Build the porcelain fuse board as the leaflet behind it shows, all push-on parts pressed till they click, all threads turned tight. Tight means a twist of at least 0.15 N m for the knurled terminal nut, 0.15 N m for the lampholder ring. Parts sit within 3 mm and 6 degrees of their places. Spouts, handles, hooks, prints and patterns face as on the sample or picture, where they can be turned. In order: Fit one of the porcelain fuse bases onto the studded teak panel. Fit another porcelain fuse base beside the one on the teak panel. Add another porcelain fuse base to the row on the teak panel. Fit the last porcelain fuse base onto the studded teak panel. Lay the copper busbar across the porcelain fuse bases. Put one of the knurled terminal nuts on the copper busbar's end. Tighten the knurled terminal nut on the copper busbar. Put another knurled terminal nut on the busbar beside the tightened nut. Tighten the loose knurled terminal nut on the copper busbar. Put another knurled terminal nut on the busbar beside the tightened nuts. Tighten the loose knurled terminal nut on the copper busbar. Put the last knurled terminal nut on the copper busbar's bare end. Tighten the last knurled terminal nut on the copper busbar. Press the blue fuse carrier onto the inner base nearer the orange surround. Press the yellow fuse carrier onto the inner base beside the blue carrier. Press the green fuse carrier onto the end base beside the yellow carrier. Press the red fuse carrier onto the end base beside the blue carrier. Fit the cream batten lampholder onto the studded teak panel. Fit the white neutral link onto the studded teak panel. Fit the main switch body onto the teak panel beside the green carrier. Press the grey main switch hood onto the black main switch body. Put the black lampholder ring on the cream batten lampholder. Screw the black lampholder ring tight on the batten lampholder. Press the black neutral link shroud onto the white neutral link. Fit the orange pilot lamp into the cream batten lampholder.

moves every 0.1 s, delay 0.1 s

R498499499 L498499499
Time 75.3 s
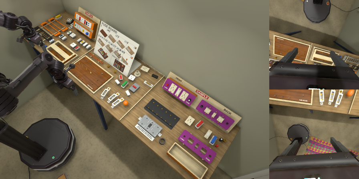C558 R400743403500600500587500450110e372654334 L335737484500600500413500550110e261637463

R499499500
R501499500501501500500
R504500501503502501500 L499500500
R508501502505504502500e507511495
R512502503507506503500e510517493
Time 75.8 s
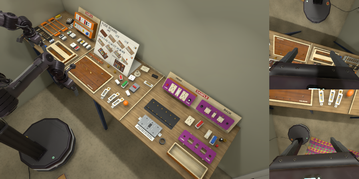C558 R401744403499600503585503448110e373657333 L335737484500600500413500550110e261637463

R515503504508507504500e511520492
R518505504508508505500e512523492
R521509504509509506500e514527493
R522513503509509506500e515530493
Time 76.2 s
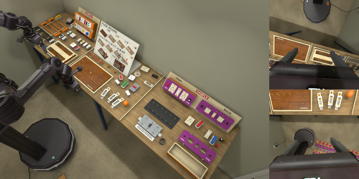C558 R409746405492599515578515440110e378667329 L335737484500600500413500550110e261637463

R523518504509509507500e517533495
R523523505509509508500e519536499
R523529506507508508500e520536503
R521534507505507508500e522538509
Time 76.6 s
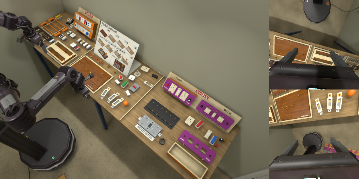C558 R420755407484594530567533433110e386681328 L335737484500600500413500550110e261637463

R518538509504506508500e522538514
R516540511502505507500e522535519
R514541512500504506500e521530525
R512540513498502505500e522526529
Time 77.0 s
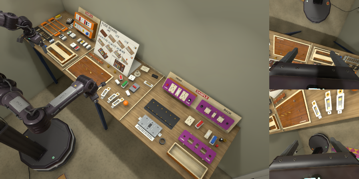C558 R429773411475590536556544430110e395696335 L335737484500600500413500550110e261637463

R512539512496500503500
R514533512494499500500e519519535
R516528510493498498500e517512537 Le504501501
R519522508492497496500e514505538
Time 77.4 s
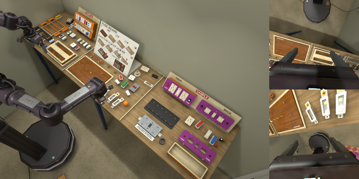C558 R435789417471591530554541427110e402704349 L335737484500600500413500550110e261637463

R526514507491497494500e513500542
R528506504491497493500e511496540
R528500501491497491500e509493534
R530494500492497490500e505490532 L498499499
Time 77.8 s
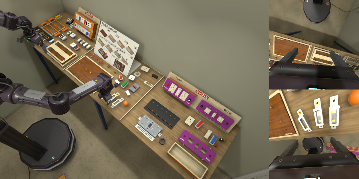C558 R447795420478596517561527425110e407703364 L335737484500600500413500550110e261637463

R530488500492498490500e504490531
R528484499493499491500e501490529
R525482498494499491500e500490523
R521483498495499492500e500491519
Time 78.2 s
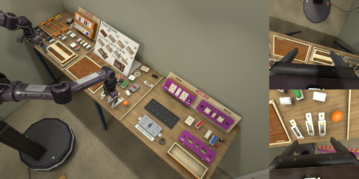C558 R460789419491599505565510425110e408698375 L335737484500600500413500550110e261636463

R516485498496499494500e500494517
R511488499498500495500e499497513
R505493499499500497500e499498510
R500497499
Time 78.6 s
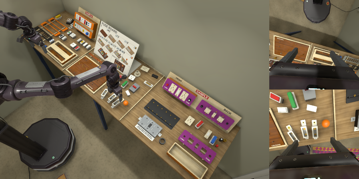C558 R467784419500600500566501425110e408695378 L335737484500600500413500550110e261637463

hold
hold
hold
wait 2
R497499499
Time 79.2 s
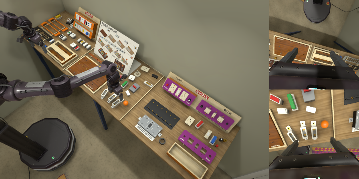C558 R468784419500600500567500425110e408695378 L335737484500600500413500550110e261637463

R496498498
hold
R497498499
hold
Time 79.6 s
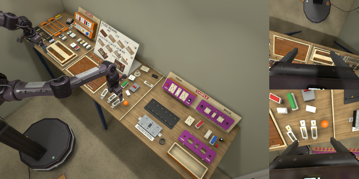C558 R467784419500600500567500425110e408695377 L335737484500600500413500550110e261637463

hold
R498512500500500500460
R498526500500500500460
R498535499500500500460
R498536499
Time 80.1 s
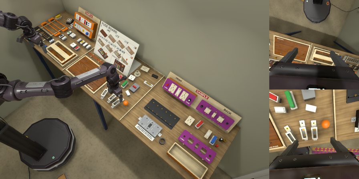C558 R467791419500600500567500426103e408699379 L335737484500600500413500550110e261637463

R498531499500500499460
R498522500500500499460
R498511499
R498503499
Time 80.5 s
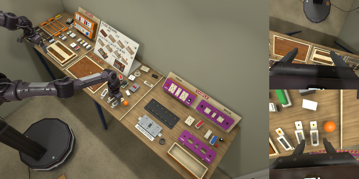C558 R467804419500600500567500425046e408704382 L335737484500600500413500550110e260637463

hold
hold
R499509499
R500520499
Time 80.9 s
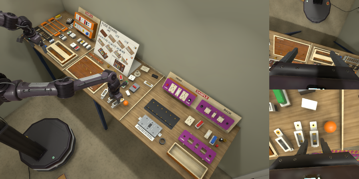C558 R467806419500600500567500425042e408706383 L335737484500600500413500550110e261637463

R499523500
R499519500
R498511499
hold
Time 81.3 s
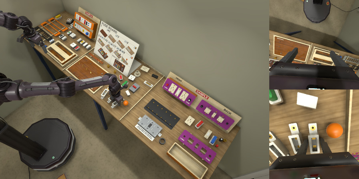C558 R468815419500600500567500425042e407711387 L335737484500600500413500550110e261637463

hold
R498497499500500500460
R498498500500500500460
R497499500500499500460
